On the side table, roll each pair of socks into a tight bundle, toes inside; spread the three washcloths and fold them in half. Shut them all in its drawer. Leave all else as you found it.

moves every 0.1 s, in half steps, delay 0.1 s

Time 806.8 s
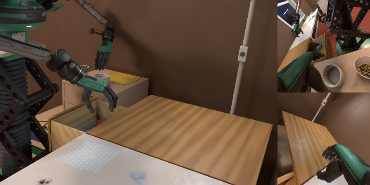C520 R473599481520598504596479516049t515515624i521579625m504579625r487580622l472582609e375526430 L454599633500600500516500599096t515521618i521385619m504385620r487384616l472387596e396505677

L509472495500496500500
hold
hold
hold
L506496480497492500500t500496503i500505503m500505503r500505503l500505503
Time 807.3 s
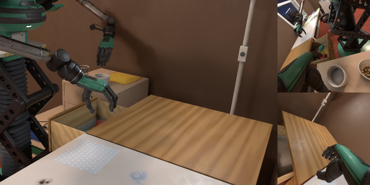C520 R473599481520598504596479516049t515515624i521579625m504579625r487580622l472582609e375526430 L456594632500600500514500599096t515521618i521385619m504385620r487384616l472387596e395504677

L513490461494482500500t500493504i500506503m500508504r500508505l500507505
L513486452494476500500t500491505i500506504m500505503r500506503l500508505
L513488452494476500500i500508503m500506502r500507502l500505503
L514488454493476501500t500491502i500510503m500510501r500506501l500504502
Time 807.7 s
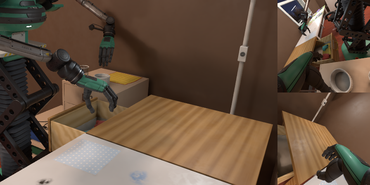C520 R473599481520598504596479516049t515515624i521579625m504579625r487580622l472582609e375526430 L458592625500600497503503600096t515515622i521390622m504391624r487391621l472396602e395504677

L514488454492476500500i500507502m500507501r500507501l500504502
L511492454493478498500t500492501i500508501m500507501r500506501l499504502
L508498456493480498500i500507500m500508500r500508500l499504502
L507500455493480498500t500493500m500511500r500511500l499504502
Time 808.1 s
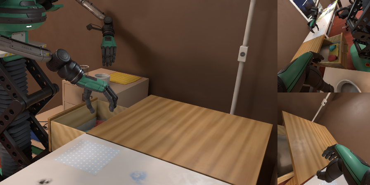C520 R473599481520598504596479516049t515515624i521579625m504579625r487580622l472582609e375526430 L461590615501600492486508599090t515505624i521401625m504400625r488399622l473404607e396504677

L507500455494478497500t500492500i500506500m500506500r500511500l500505502
L508498456493478496500t500489500i500506500m500505500r500510500l500505501
L508498456492480497500t500494500i500509500m500507500l500506501
L507500455493480498500t500491500i500511500m500511500r500505500l500505500
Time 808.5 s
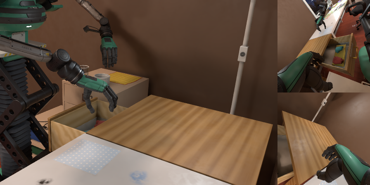C520 R473599481520598504596479516049t515515624i521579625m504579625r487580622l472582609e375526430 L463590604505599487469514594068t515494624i521411625m504410625r488413622l473412609e399504676

L508500459494480497500t500496500i500506500m500505500r500505500l500505500
L504498475496488498500t500496500i500505500m500505500r500505500
L500498492t499500500i500501500m500501500l500502500
Lt500495500i500503500m500502500
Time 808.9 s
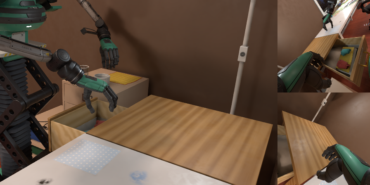C520 R473599480520598504596479516049t515515624i521579625m504579625r487580622l472582609e375526430 L464590597507599484459517589055t515489624i521419625m504418625r488418622l473417609e402503676

Lt500499500i500501500m500501500
L500500500t500497500i500502500 E498501
Lt501492499i500504500m500503500 E483503
Lt501486498i500507499m500505499 E454508
Lt501487498 E420514
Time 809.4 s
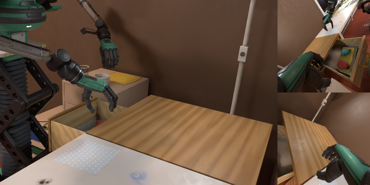C520 R473599481520598504596479516049t515515624i521579625m504579625r487580622l472582609e375526430 L464590597507599484459517589048t515484624i521422625m504421625r488420622l473418609e402503676

E390520
E373523
E372523
E388520
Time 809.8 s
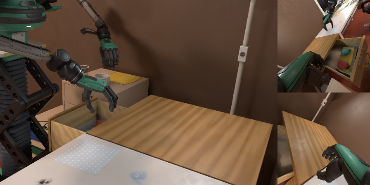C520 R473599481520598504596479516049t515515624i521579625m504579625r487580622l472582609e375526430 L464590597507599484459517589030t516472622i521428624m504425624r488420622l473418609e402503676

E417514
hold
hold
hold
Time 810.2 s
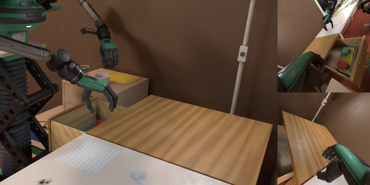C520 R473599481520598504596479516049t515515624i521579625m504579625r487580622l472582609e375526430 L464590597507599484459517589030t516471622i521428624m504425624r488420622l473418609e402503676

hold
hold
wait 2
Lt499511502i500496501m500499501r500504500l500504500
Lt499515502i500493501m500496501r500501500l499500500 B498497500
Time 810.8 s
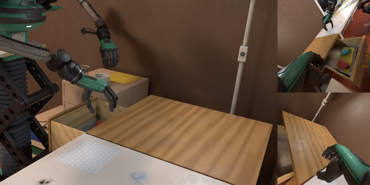C520 R473599481520598504596479516049t515515624i521579625m504579625r487580622l472582609e375526430 L464590597507599484459517589033t516473623i521427624m504425624r488421622l473419609e402503676

Lr500499500l500499500 B492490502
Lr500498500 B484480505
Lt500502500 B478473507
B476469507
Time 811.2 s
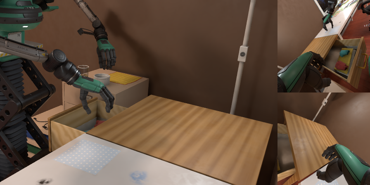C520 R468600478520598504596480517049t515515624i521579625m504579625r487580622l472582609e371526427 L459591595506598484458517589050t515486624i521421625m504421625r488420622l473418609e397503674

B476469506
B479473506
B486482505
B494492502
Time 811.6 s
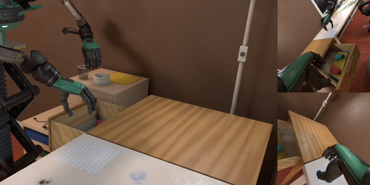C520 R454599470521598505596479519049t515515624i521579625m504579625r487580622l472582609e358526417 L442590586508599485456517588050t515486624i521421625m504421625r488420622l473418609e378503664

hold
hold
hold
hold
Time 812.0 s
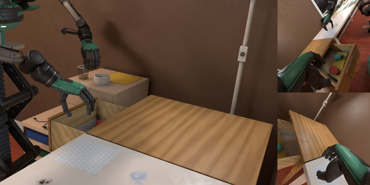C520 R455599471520598504596480519049t515515624i521579625m504579625r487580622l472582609e358526417 L443591587507599484456517588050t515486624i521421625m504421625r488420622l473418609e378503664

hold
hold
hold
hold
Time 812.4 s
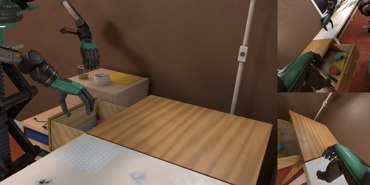C520 R455599470520598505596479519049t515515624i521579625m504579625r487580622l472582609e358526417 L442590586507599485456517588050t515486624i521421625m504421625r488420622l473418609e378503664

L496516500496494498500t500495500i500504500m500504500r500505500l500504500
L488532498492486494500t500496500i500502500m500501500r500506500l500506500
L486540496492484492500t500491499i500504500m500502500r500506500l500506500
L486540498492484492500t500497500i500504500m500504500l500502500
